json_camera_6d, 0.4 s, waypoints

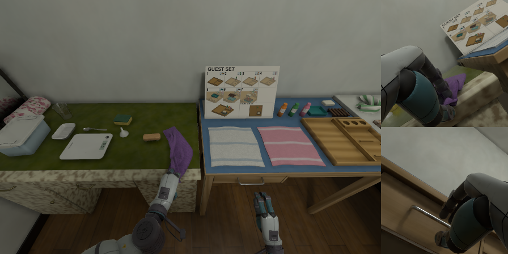R 311 335 703, -1 -53 85, 0 -85 -53, 26, tips 21 35 153, 30 81 154, 5 81 154. L -66 232 683, 11 5 99, -13 99 -4, 12, tips 22 -31 154, 30 -66 155, 6 -61 155. Base. Head 0 46. Camera 1394, 0 -70 -72
{"right": {"position": [0.311, 0.335, 0.703], "rotation": [-1.000, 0.005, -0.008, 0.000, -0.849, -0.529], "gripper": 0.026, "thumb": [0.021, 0.035, 0.153], "index": [0.030, 0.081, 0.154], "middle": [0.005, 0.081, 0.154]}, "left": {"position": [-0.066, 0.232, 0.683], "rotation": [0.986, 0.121, -0.113, -0.126, 0.991, -0.036], "gripper": 0.012, "thumb": [0.022, -0.031, 0.154], "index": [0.030, -0.066, 0.155], "middle": [0.006, -0.061, 0.155]}, "base": [0.000, 0.000, 0.000], "head": [-0.002, 0.800]}

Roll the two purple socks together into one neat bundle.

{"right": {"position": [0.311, 0.335, 0.702], "rotation": [-1.000, 0.005, -0.008, 0.000, -0.849, -0.529], "gripper": 0.025, "thumb": [0.022, 0.035, 0.153], "index": [0.030, 0.082, 0.154], "middle": [0.005, 0.082, 0.154]}, "left": {"position": [-0.066, 0.233, 0.683], "rotation": [0.986, 0.121, -0.111, -0.127, 0.991, -0.045], "gripper": 0.000, "thumb": [0.023, -0.053, 0.148], "index": [0.029, -0.054, 0.150], "middle": [0.007, -0.055, 0.152]}, "base": [0.000, 0.000, 0.000], "head": [-0.001, 0.800]}
